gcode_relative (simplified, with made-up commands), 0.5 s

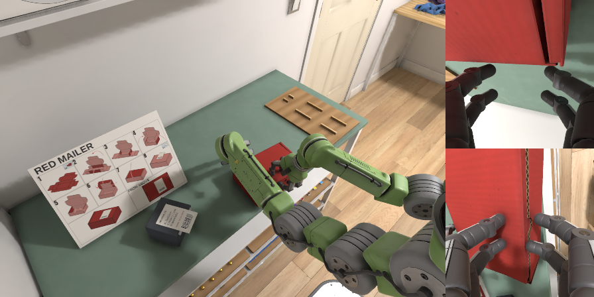R 510 -16 885, 39 -4 -92, -91 13 -39, 35, tips 19 -25 147, 18 26 146, -18 15 141, -18 -27 147. L 707 22 871, 38 -48 -79, 43 85 -31, 60, tips 18 38 147, 18 -38 147, -18 -38 147, -18 38 146. Base. Camera 162 537 1703, 53 -43 -73, -63 -77 0

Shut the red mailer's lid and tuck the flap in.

T1 G91 G1 X5.5 Y-0.2 Z36.5 A0.1 B0.3 C1.6 S37.5
T1 M100 (thumb) 0.0 -3.8 0.2
T1 M100 (index) 0.0 1.9 0.1
T1 M100 (middle) 0.0 3.4 0.3
T1 M100 (ring) 0.0 -5.1 0.6
T2 G91 G1 X1.5 Y0.3 Z-1.3 A0.0 B0.0 C0.0 S59.5
